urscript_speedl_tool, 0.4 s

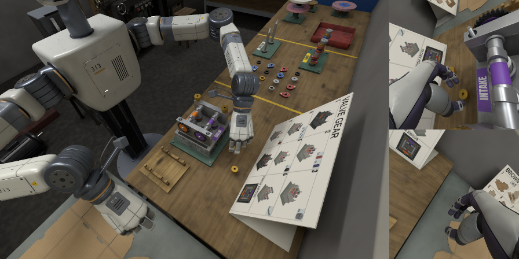R -169 521 112, 0 100 0, 83 0 -56, 24, tips 15 27 124, 23 66 126, 7 67 125, -9 40 66, -21 39 59. L 109 599 372, 0 100 1, 12 -1 99, 36, tips 15 -22 125, 23 -72 126, 6 -72 125, -10 -40 66, -22 -39 59. Camera 657, -5 80 60, 100 6 0

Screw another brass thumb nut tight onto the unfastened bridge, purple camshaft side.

speedl(in_tool([0.000, 0.000, 0.000, 0.00, 0.00, 0.00]), a=5) # right
rq_move(190) # right
set_thumb([0.000, 0.000, 0.000]) # right
set_index([0.000, 0.000, 0.000]) # right
set_middle([0.000, 0.000, 0.000]) # right
set_ring([0.000, 0.000, 0.000]) # right
set_little([0.000, 0.000, 0.000]) # right
speedl(in_tool([0.001, 0.002, 0.025, 0.00, 0.00, 0.00]), a=5) # left
rq_move(161) # left
set_thumb([0.000, 0.000, 0.000]) # left
set_index([0.000, 0.000, 0.000]) # left
set_middle([0.000, 0.000, 0.000]) # left
set_ring([0.000, 0.000, 0.000]) # left
set_little([0.000, 0.000, 0.000]) # left
